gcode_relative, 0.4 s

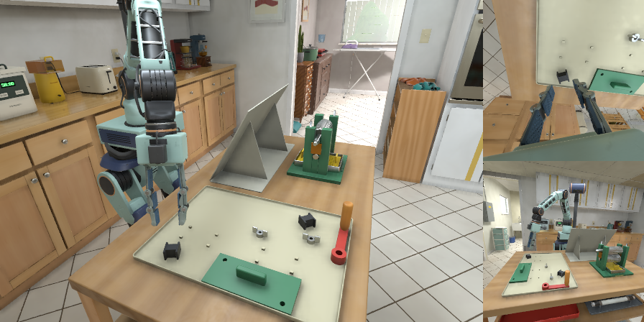R 457 -415 107, 10 -24 -97, 91 42 -1, 47. Base. Camera 824 -807 487, -38 81 -44, 91 41 -3

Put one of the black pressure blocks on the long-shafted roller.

G91 G1 X0.1 Y-1.7 Z-10.8
